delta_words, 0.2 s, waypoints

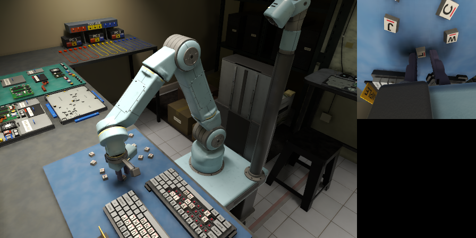R -197 625 573, 1 100 0, 49 -1 87, 24. Camera 1508, 0 56 83, 100 -1 0

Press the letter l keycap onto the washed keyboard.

R down 2
